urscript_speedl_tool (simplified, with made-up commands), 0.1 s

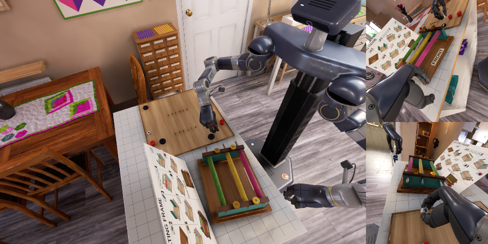R 97 776 601, 37 91 -19, -23 -11 -97, 11, tips 15 32 124, 24 57 126, 7 59 126, -10 43 56, -22 42 51. L 358 753 221, 0 100 0, 94 0 -35, 32, tips 15 -23 124, 24 -70 125, 6 -70 125, -10 -40 66, -21 -39 59. Base. Camera 1715, -8 76 65, 99 10 0

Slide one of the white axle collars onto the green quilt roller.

right: speedl(in_tool([-0.024, 0.019, -0.022, -0.30, 0.39, 0.50]), a=5)
right: rq_move(255)
right: set_thumb([0.000, 0.000, 0.000])
right: set_index([0.000, 0.000, 0.000])
right: set_middle([0.000, 0.000, 0.000])
right: set_ring([0.000, 0.000, 0.000])
right: set_little([0.000, 0.000, 0.000])
left: speedl(in_tool([0.000, 0.000, 0.000, 0.00, 0.00, 0.00]), a=5)
left: rq_move(170)
left: set_thumb([0.000, 0.000, 0.000])
left: set_index([0.000, 0.000, 0.000])
left: set_middle([0.000, 0.000, 0.000])
left: set_ring([0.000, 0.000, 0.000])
left: set_little([0.000, 0.000, 0.000])
set_base([0.000, 0.000, 0.00])
